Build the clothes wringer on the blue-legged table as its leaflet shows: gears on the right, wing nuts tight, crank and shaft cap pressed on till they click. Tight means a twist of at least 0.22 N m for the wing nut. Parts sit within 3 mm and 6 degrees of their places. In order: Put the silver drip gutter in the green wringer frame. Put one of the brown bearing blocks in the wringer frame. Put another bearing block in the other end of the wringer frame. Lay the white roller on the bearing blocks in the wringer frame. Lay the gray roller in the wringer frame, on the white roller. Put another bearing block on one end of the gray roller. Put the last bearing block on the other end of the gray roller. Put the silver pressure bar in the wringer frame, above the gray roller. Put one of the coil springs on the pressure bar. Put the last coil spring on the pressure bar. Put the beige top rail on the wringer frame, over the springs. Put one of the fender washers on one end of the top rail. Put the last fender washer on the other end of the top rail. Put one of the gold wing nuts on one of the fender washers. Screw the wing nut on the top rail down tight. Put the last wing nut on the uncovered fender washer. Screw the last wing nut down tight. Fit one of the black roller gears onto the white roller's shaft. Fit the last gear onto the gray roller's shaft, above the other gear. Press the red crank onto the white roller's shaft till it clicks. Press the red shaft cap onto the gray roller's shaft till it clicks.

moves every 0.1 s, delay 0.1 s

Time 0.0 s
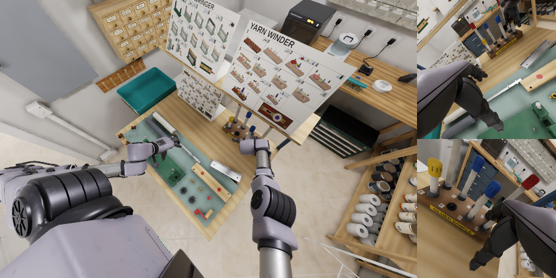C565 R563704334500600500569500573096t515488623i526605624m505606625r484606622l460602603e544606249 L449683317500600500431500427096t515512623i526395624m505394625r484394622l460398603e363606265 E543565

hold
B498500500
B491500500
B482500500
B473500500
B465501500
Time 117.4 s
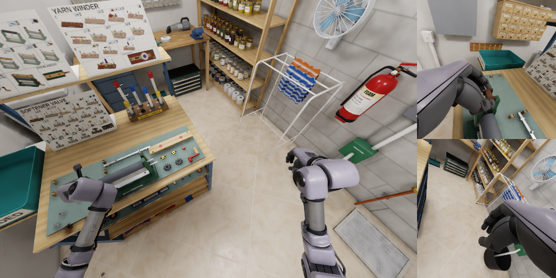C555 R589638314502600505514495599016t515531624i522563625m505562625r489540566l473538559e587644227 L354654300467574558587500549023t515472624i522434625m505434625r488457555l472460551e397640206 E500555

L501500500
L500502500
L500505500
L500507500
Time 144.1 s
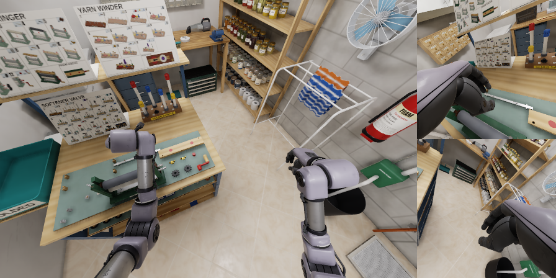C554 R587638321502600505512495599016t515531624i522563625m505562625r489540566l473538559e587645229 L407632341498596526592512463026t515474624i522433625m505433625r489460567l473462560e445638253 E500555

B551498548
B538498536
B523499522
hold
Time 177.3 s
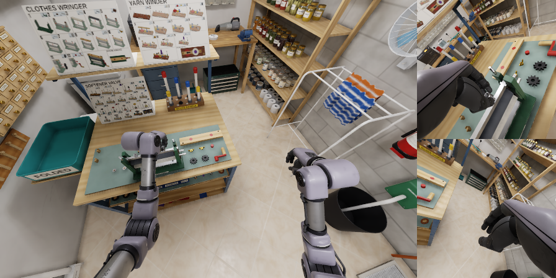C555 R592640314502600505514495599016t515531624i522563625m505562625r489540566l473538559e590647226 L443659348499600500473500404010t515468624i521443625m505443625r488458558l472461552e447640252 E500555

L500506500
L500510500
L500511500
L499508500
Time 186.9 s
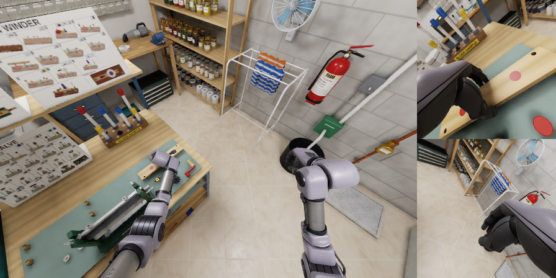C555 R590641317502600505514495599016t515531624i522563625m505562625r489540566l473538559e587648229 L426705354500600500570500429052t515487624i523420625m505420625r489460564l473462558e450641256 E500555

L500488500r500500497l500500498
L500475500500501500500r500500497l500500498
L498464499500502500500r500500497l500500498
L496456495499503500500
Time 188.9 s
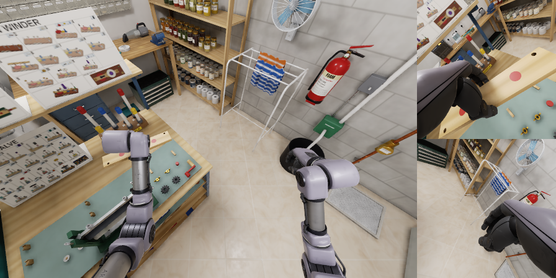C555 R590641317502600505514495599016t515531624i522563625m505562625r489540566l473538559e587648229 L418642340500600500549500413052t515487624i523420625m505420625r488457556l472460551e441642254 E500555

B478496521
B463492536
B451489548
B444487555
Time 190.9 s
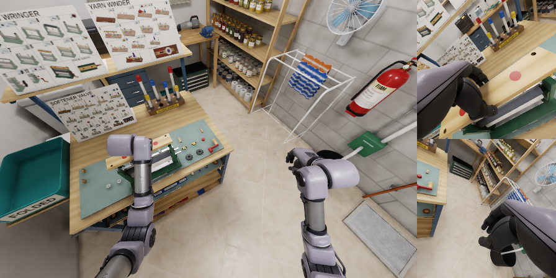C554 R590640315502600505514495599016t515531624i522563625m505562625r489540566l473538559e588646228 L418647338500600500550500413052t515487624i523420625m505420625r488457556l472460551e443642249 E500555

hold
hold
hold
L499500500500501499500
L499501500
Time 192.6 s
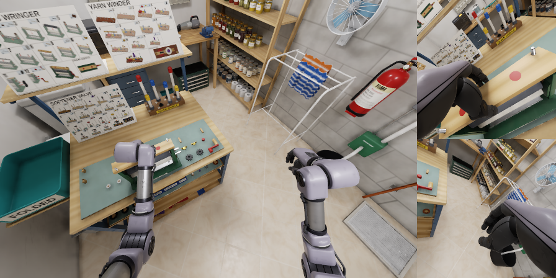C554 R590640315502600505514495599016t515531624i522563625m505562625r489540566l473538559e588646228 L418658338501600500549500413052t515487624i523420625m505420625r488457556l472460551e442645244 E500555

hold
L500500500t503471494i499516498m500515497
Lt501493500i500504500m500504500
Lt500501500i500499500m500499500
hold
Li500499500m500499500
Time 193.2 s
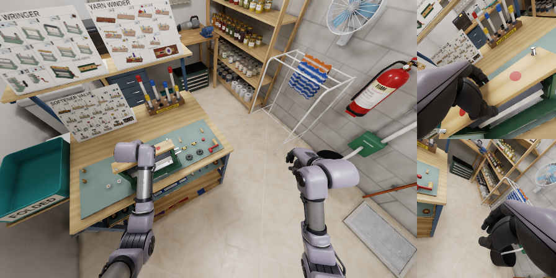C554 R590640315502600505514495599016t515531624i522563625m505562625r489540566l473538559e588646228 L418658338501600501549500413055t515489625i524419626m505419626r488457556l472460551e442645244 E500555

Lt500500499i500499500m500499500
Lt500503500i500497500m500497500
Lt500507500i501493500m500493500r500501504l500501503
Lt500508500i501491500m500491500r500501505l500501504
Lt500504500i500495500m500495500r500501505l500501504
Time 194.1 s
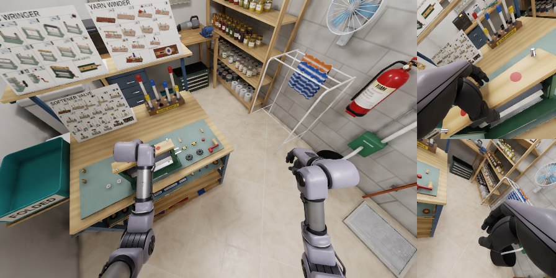C554 R590640315502600505514495599016t515531624i522563625m505562625r489540566l473538559e588646228 L418656338501600501549500413071t515496624i524410626m505410625r489459564l473462557e442645245 E500555

L499473500
L500484500
hold
hold
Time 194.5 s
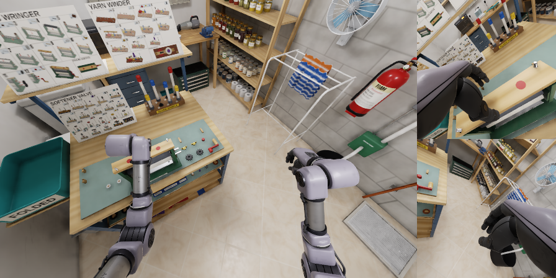C554 R590640315502600505514495599016t515531624i522563625m505562625r489540566l473538559e588646228 L418646338501600501549500413069t515495624i524411626m505411625r489460566l473463559e442642249 E500555

hold
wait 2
L500500501
hold
hold
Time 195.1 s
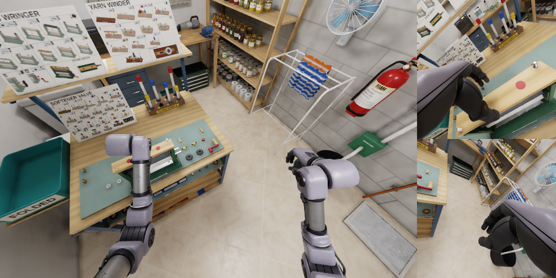C554 R590640315502600505514495599016t515531624i522563625m505562625r489540566l473538559e588646228 L418646338501600500549500413069t515495624i524411626m505411625r489460566l473463559e442642250 E500555

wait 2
Lt500502500i500497500m500508498
Lt500508501i501491501m500529486
Lt500514500i501487500m500540468
Lt500514498i501489498m500532455
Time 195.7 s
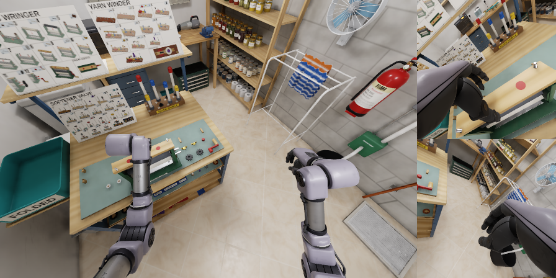C554 R590640315502600505514495599016t515531624i522563625m505562625r489540566l473538559e588646228 L418646338501600500549500413068t515501625i525404626m505433616r489460566l473463559e442642250 E500555

Lm500515466
hold
Lm500500495
Lm500500498
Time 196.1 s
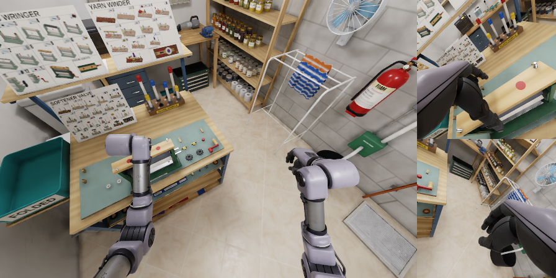C554 R590640315502600505514495599016t515531624i522563625m505562625r489540566l473538559e588646228 L418646338501600500549500413069t515512623i525400626m505456575r489460566l473463559e442642250 E500555

hold
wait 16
L484502496498504499500t500493502i500499500
L468503491496508498500t500489502i500503500
L453502487494512499500t500487501i499506499
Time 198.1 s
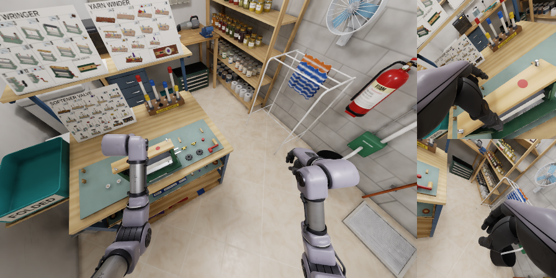C554 R590640315502600505514495599016t515531624i522563625m505562625r489540566l473538559e588646228 L414646337502600499546498411066t515509624i525400626m505457574r489460566l473463559e439642249 E500555

L449502486494515499500t500489498i499509500
L447504486496518499500t500490493i499509496
L448507486498518499500t500491489i499510492
L450515486501518500500t500491486i499509488
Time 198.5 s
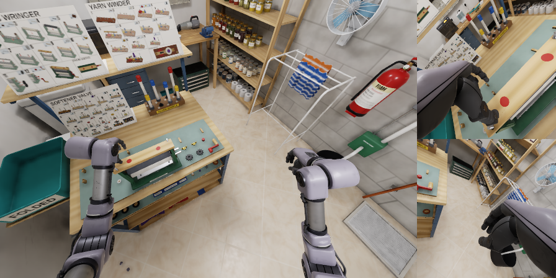C554 R590640315502600505514495599016t515531624i522563625m505562625r489540566l473538559e588646228 L393648331501600491525491404043t515492620i524413624m505457574r489460566l473463559e411638243 E500555

L454524487504518500500t500491491i499509488
L462536488505517499500t500490495i499509492
L469544489504515499500t501496498i500504496
L476549491503514499500t501497499i500503499
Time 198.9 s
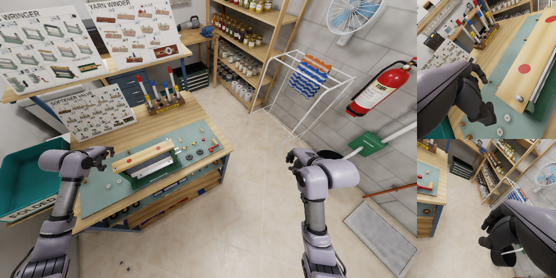C554 R590640315502600505514495599016t515531624i522563625m505562625r489540566l473538559e589646228 L375659326500600495500495400025t515481609i523425610m505457574r489460566l473463559e389630228 E500555

L479550492502513499500
L478552491502512499500t500495500i500505499m500500499r500500499l500500499
L480550491503510500500t499500500i500501500m500500501r500501500l500500501
L483545490503509500500t499500500i500501500m500500501r500500501l500500501
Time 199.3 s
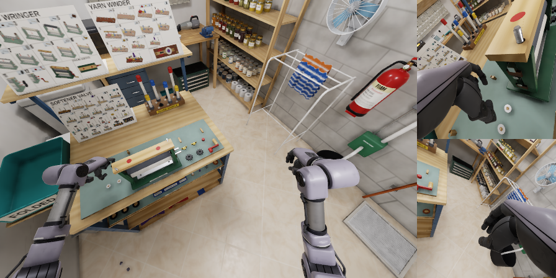C554 R590640315502600505514495599016t515531624i522563625m505562625r489540566l473538559e588646228 L366680322500600497482497402020t516477608i523429609m505457574r489460565l473463559e386629223 E500555

L486540490502507500500t500494499i499507498m500500498r500500499l500500499
L491523494502504501500t500501500i500501500m500500499r500499500l500500499
L497509498t501498500i500502500
Lt500503501i500497502m500500501r500500501l500500501
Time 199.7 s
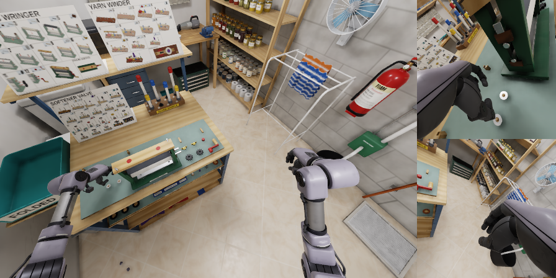C554 R590640315502600505514495599016t515531624i522563625m505562625r489540566l473538559e588646228 L361694319500600501474501404017t515476608i523432609m505457573r489460566l473463559e388630225 E500555

L500500500i500498501m500500501
L501501500
L506509500499500500500
L511519501
L513525501
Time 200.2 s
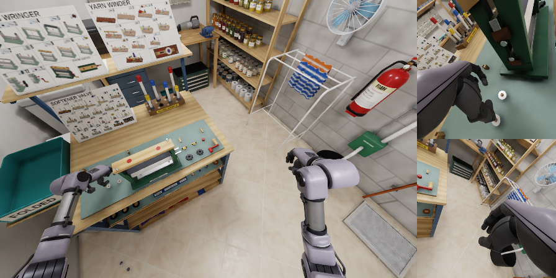C554 R590640315502600505514495599016t515531624i522563625m505562625r489540566l473538559e588646228 L363696319500600500474500404020t515478609i523429610m505457574r489460566l473463560e389631225 E500555

L510525501
L505522501500500500500
L502519501
L500511500
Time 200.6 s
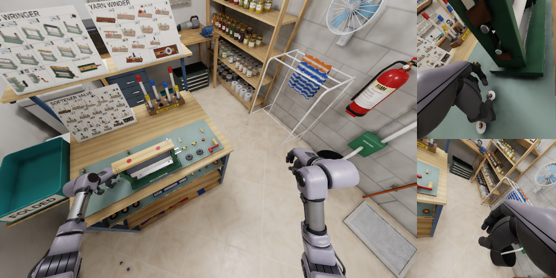C554 R590640315502600505514495599016t515531624i522563625m505562625r489540566l473538559e588646228 L366706320500600500474500404020t515478609i523429610m505457574r489460566l473463560e394634228 E500555

hold
hold
Lt500498500i500502500
Lt500495500i499505500
hold
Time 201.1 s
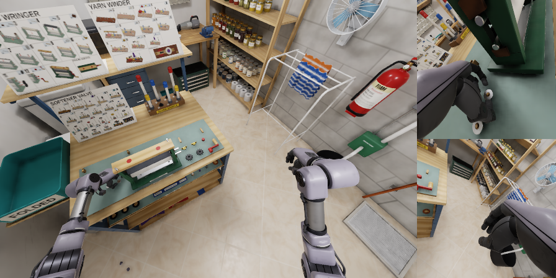C554 R590640315502600505514495599016t515531624i522563625m505562625r489540566l473538559e588646228 L366708320500600500474500404019t515477609i523430610m505457574r489460566l473463560e395635230 E500555

Li500505500
Li500505500
Lt500499500i500505500
Lt500498500i500505500
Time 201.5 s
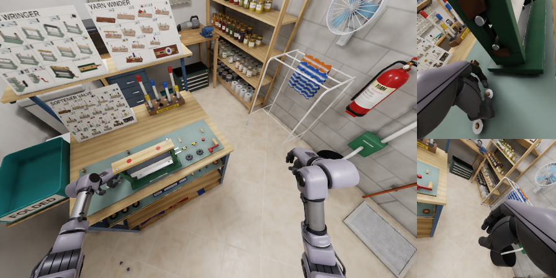C554 R590640315502600505514495599016t515531624i522563625m505562625r489540566l473538559e588646228 L366708319500600500474500404011t516473609i522437610m505457574r489460566l473463560e395635230 E500555

Lt500497500i500505500
Lt500500499i500501499
Lt501497498i500503498m500500499r500500498l500500499
Lt501496498i500504497m500500497r500500497l500500497
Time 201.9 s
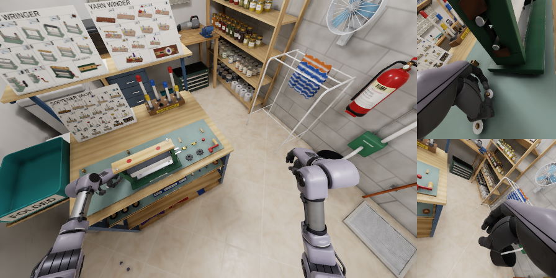C554 R590640315502600505514495599016t515531624i522563625m505562625r489540566l473538559e588646228 L366708320500600500474500404009t515472609i522440610m505457574r489460566l473463560e395635230 E500555

Lt501494498i500505498r500500497
Lm500500497r500500497l500500497
Lm500500497r500500497l500500498
Lm500500497r500500497l500500498
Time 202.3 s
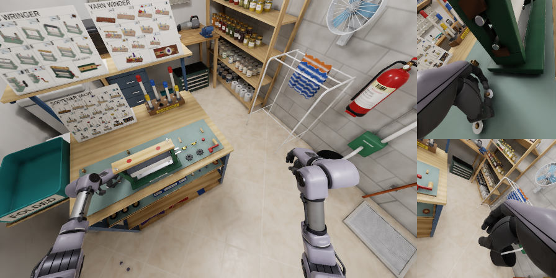C554 R590640315502600505514495599016t515531624i522563625m505562625r489540566l473538559e588646228 L366708319500600500474500404009t515472609i522440610m505457571r489460563l473463557e395635230 E500555

L500498500
L500487500m500500497r500499498l500499498
L500474500
L500461500500499500500
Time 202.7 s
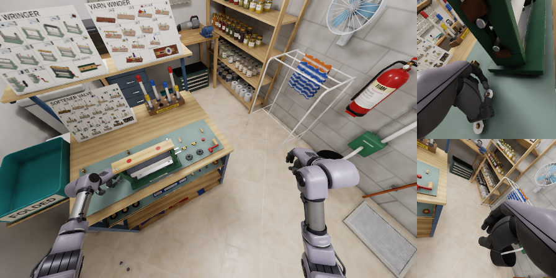C554 R590640315502600505514495599016t515531624i522563625m505562625r489540566l473538559e588646228 L366706319500600500474500404009t515472609i522440610m505456568r489459559l473462554e395635229 E500555

L500454499m500499498r500499498l500499499
L502448499501499500500
L504447499
L505448498
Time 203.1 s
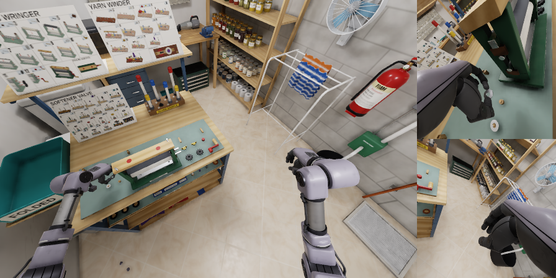C554 R590640315502600505514495599016t515531624i522563625m505562625r489540566l473538559e588646228 L366687319499600501475500403010t515472609i522440610m505456565r488458557l473461553e387631220 E500555

L504447499
L507447499
L512450499
L524455498
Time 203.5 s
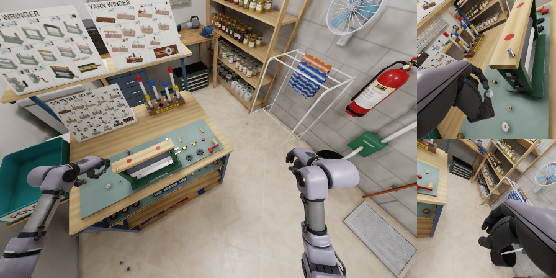C554 R590640315502600505514495599016t515531624i522563625m505562625r489540566l473538559e588646228 L369665319499600501475501403010t515472609i522440610m505455564r488458557l472461553e377621215 E500555

L535464498
L543473498500501500500
L544483499500502500500
L531500499
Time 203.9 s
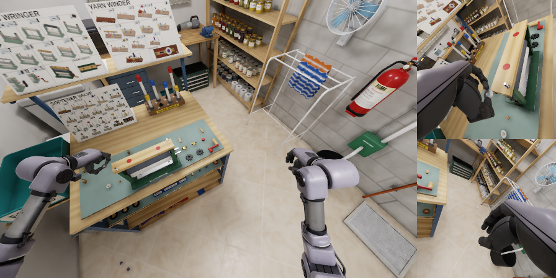C554 R590640315502600505514495599016t515531624i522563625m505562625r489540566l473538559e588646228 L382649318499600501475501403010t515472609i522440610m505455564r488458557l472461553e374616214 E500555

L516515500
L504516500
L501507500
hold
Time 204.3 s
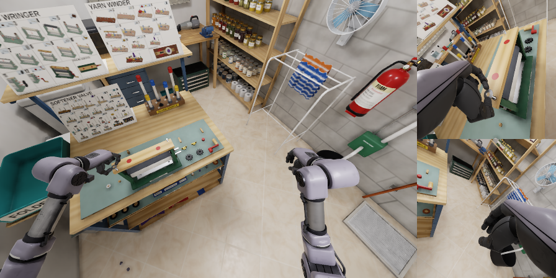C554 R590640315502600505514495599016t515531624i522563625m505562625r489540566l473538559e588646228 L391652318499600501473501404010t515472609i522440610m505455564r488458557l472461553e380624215 E500555

hold
L499500499502500500500
L499501499504500500500
L499501499
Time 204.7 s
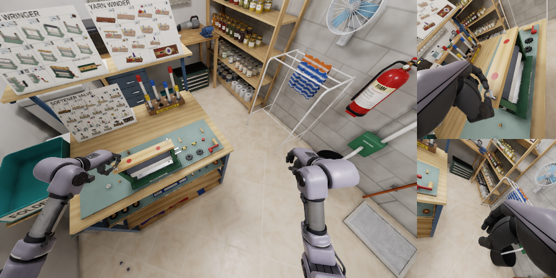C554 R590640315502600505514495599016t515531624i522563625m505562625r489540566l473538559e588646228 L390652318499600502473501404010t515472609i522440610m505455564r488458557l472461553e379624215 E500555

L500501500
L500504500
L500508500
L500507500
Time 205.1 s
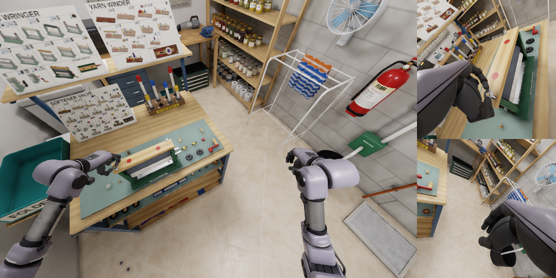C554 R590640315502600505514495599016t515531624i522563625m505562625r489540566l473538559e588646228 L390653317499600504473504404010t515472609i522440610m505455564r488458557l472461553e378623213 E500555

hold
hold
hold
hold
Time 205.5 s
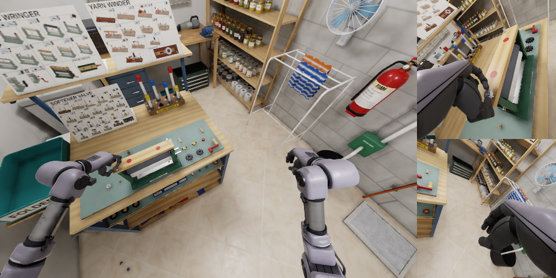C554 R590640315502600505514495599016t515531624i522563625m505562625r489540566l473538559e588646228 L390655317499600504473504404010t515472609i522440610m505455564r488458557l472461553e379624213 E500555

hold
L500506500
L500511500
L500509500
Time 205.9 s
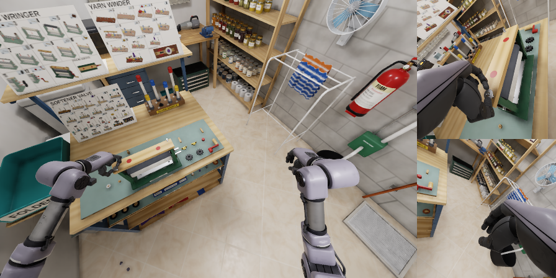C554 R590640315502600505514495599016t515531624i522563625m505562625r489540566l473538559e588646228 L390656317499600504473504404010t515472609i522440610m505455564r488458557l472461553e380625213 E500555

hold
hold
Lt501495499i500506497
Lt501496499i500505498
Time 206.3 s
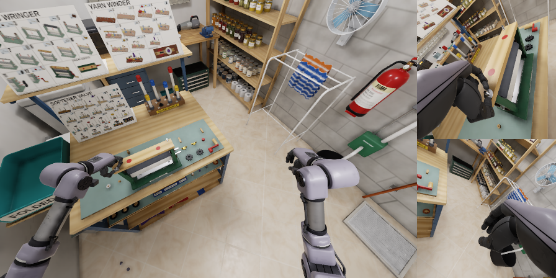C554 R590640315502600505514495599016t515531624i522563625m505562625r489540566l473538559e588646228 L390658317499600504473504404010t515472609i522440610m505455564r488458557l472461553e381626212 E500555

Lt500499499i500501499
Lt500500499i500499500
Lt500501500
Li500498500
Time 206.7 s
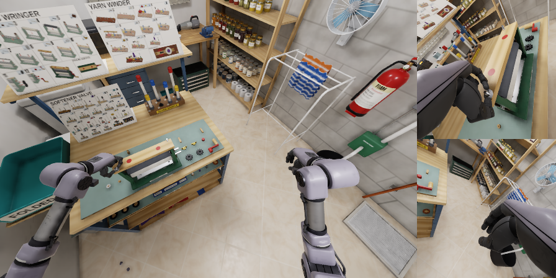C554 R590640315502600505514495599016t515531624i522563625m505562625r489540566l473538559e588646228 L390658317499600504473504404010t515473608i522440610m505455564r488458557l472461553e381626212 E500555

Lt500503500i500495500m500501503r500501503l500501502
Lt500505500i501492500m500501506r500501505l500501504
Lt500504500m500501507r500501505l500501505
Lt500501500m500500506r500501505l500501504
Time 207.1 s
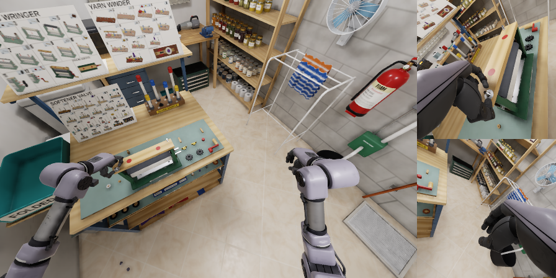C554 R590640315502600505514495599016t515531624i522563625m505562625r489540566l473538559e588646228 L390658317499600504473504404016t515476609i523435610m505457568r488459560l473462555e381626212 E500555

Lt500499500r500501504
L500499500
L500488499t500499500m500500501l500500501
L499477498500499500500r500500501
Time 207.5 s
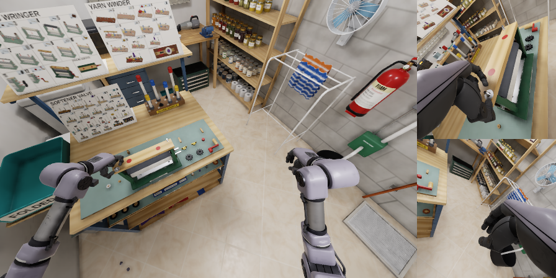C554 R590640315502600505514495599016t515531624i522563625m505562625r489540566l473538559e588646228 L390658317499600504473504404018t515477609i523431610m505457573r489460565l473463559e381626212 E500555

L491475497500496500500
L481482496500493500500t500501500i500498500
L470499495500488500500
L461514494500484500500
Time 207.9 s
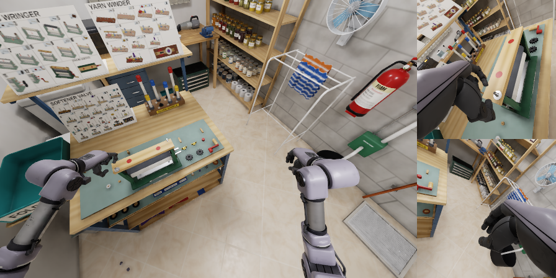C554 R590640315502600505514495599016t515531624i522563625m505562625r489540566l473538559e588646228 L387649316499600504479504402018t515477609i523431610m505457574r489460566l473463559e373617211 E500555

L462527494500483500500
L464534494500483500500
L470540493500482500500
L474541492500483500500
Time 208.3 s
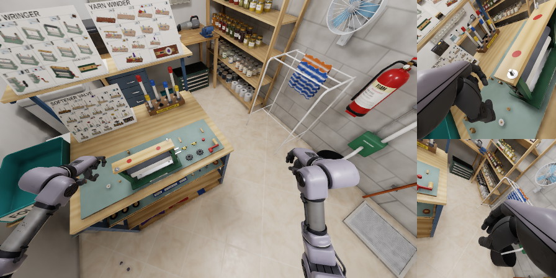C554 R590640315502600505514495599016t515531624i522563625m505562625r489540566l473538559e588646228 L371659314499600503502503400020t515477609i523429610m505457574r489460566l473463559e371613206 E500555

L474543492500483500500
L473543493499482499500
L473543494499482499500
L475541495499483500500
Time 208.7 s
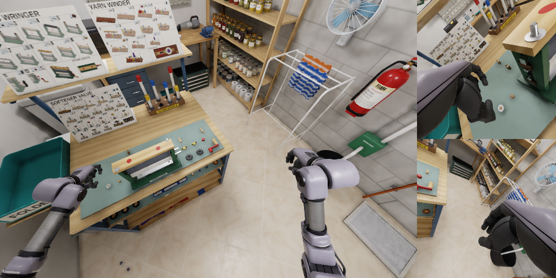C554 R590640315502600505514495599016t515531624i522563625m505562625r489540566l473538559e588646228 L359676310499600502528502404020t515477609i523429610m505457574r489460566l473463559e378624205 E500555

L478539494499485500500
L485532495499488500500
L492519497499492500500
L498507500
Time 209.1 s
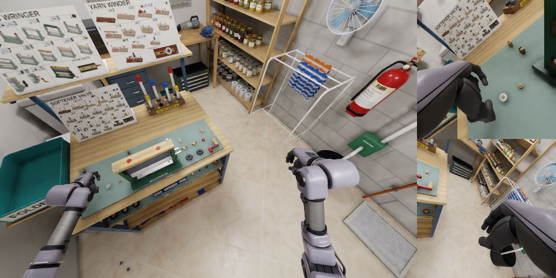C554 R590640315502600505514495599016t515531624i522563625m505562625r489540566l473538559e588646228 L350692308501600500547500412020t515477609i523429610m505457574r489460566l473463559e386632209 E500555

hold
L500500500
L501502500
L503510504500500501500
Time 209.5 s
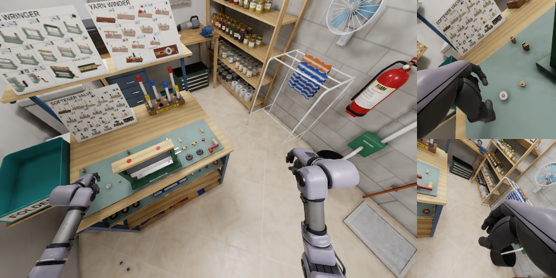C554 R590640315502600505514495599016t515531624i522563625m505562625r489540566l473538559e588646228 L350693308501600500550500413020t515477609i523429610m505457574r489460566l473463559e388633210 E500555

L506519508
L508524509
L507525506
L504523503
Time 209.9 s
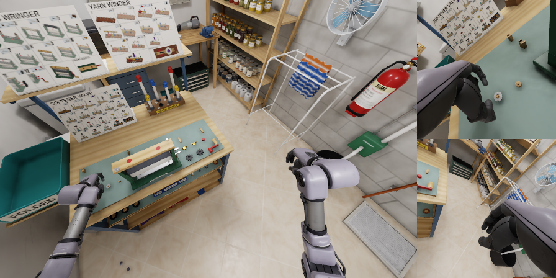C554 R590640315502600505514495599016t515531624i522563625m505562625r489540566l473538559e588646228 L352700310500600500550500413020t515477609i523429610m505457574r489460566l473463559e393637214 E500555

L502521501
L500512500
hold
hold
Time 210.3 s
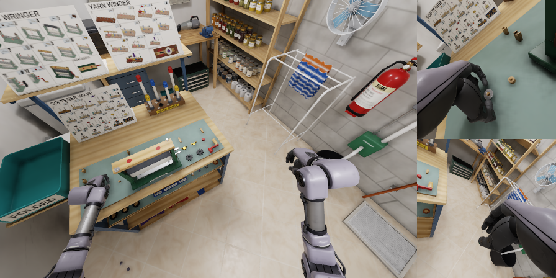C554 R590640315502600505514495599016t515531624i522563625m505562625r489540566l473538559e588646228 L353708311500600500550500413020t515477609i523429610m505457574r489460566l473463559e398640218 E500555

Lt500498500i500502500
Lt500495500i499506500
hold
Li499506500
